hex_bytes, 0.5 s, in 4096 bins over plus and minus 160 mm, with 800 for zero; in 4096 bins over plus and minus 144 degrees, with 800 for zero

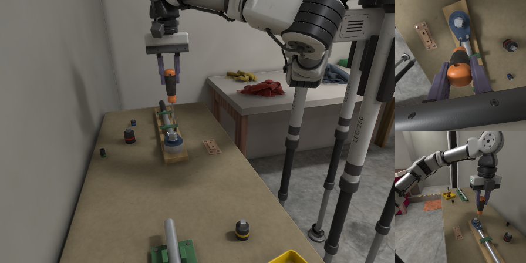R -82 170 694, 0 100 -1, -99 0 -11, 29. Camera 392, -2 44 90, 100 4 0

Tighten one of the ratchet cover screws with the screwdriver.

7FE80185A7FD8008ACD15
